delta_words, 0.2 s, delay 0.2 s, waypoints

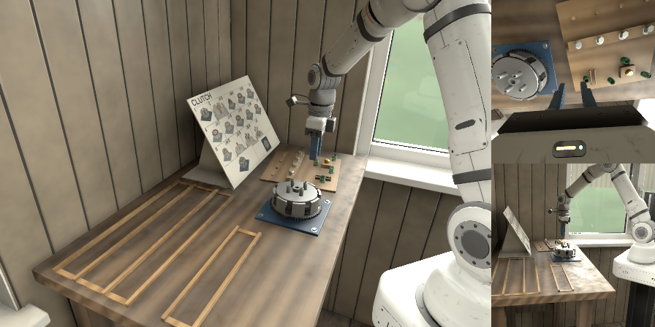R 208 389 870, 0 100 0, 43 0 90, 29. Base. Camera 507, 0 44 90, 100 -1 0

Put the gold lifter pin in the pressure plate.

R right 50 down 14 away 90 tipaway 0 B500500501
